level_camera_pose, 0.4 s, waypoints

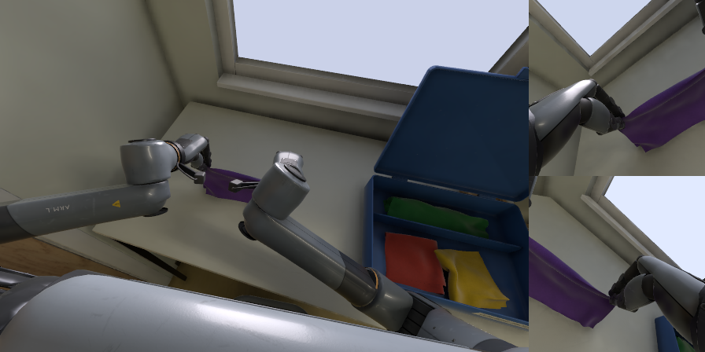R 44 492 320, 4 99 15, 23 -15 96, 0, tips 15 38 124, 24 49 124, 6 49 125, -13 48 121. L -161 490 368, 3 99 14, -23 14 -96, 0, tips 16 -37 125, 24 -50 125, 6 -51 125, -13 -47 121. Base. Head 10 56. Camera 1399, 0 83 56, 100 0 0
R511623330504599515523485596000t500500500i500500500m500500500r500500500 L460622342503599514477514404000t500500500i500500500m500500500r500500500 B500500500 E500500

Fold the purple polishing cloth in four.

R512617333505598519523480595000t505528488i499485493m500492496 L461616345505598519476520405000t504469486i498518492m500509495r500499500
